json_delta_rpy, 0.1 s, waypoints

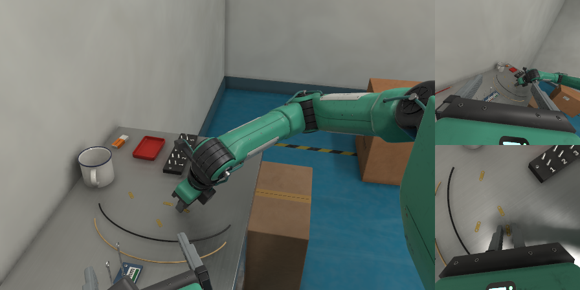R 563 -346 20, 37 -26 -90, -58 -81 0, 20. L 567 80 329, 36 -91 -19, -91 -39 12, 110. Camera 457 423 759, 2 -81 -59, -100 -3 0

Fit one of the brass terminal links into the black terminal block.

{"right": {"position": {"x": -0.1, "y": 0.1, "z": -3.2}, "rotation": {"roll": 0.0, "pitch": -0.1, "yaw": 0.0}}, "left": {"position": {"x": 0.0, "y": -0.5, "z": 0.1}, "rotation": {"roll": 0.0, "pitch": -0.1, "yaw": 0.0}}}
